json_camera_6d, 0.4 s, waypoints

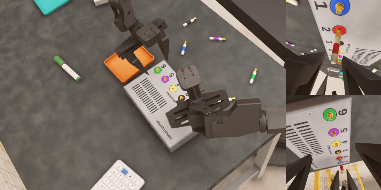R 37 -85 962, 47 73 49, 79 -60 13, 66. L 120 11 908, -10 -24 96, -93 37 -1, 25. Camera 916, -18 -46 -87
{"right": {"position": [0.037, -0.085, 0.962], "rotation": [-0.395, -0.325, 0.859, 0.788, -0.601, 0.134], "gripper": 0.066}, "left": {"position": [0.120, 0.011, 0.908], "rotation": [0.357, 0.896, 0.266, -0.928, 0.372, -0.006], "gripper": 0.025}}

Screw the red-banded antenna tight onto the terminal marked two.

{"right": {"position": [0.037, -0.085, 0.962], "rotation": [-0.395, -0.324, 0.860, 0.788, -0.601, 0.136], "gripper": 0.065}, "left": {"position": [0.118, 0.017, 0.907], "rotation": [0.550, 0.787, 0.280, -0.792, 0.598, -0.126], "gripper": 0.025}}
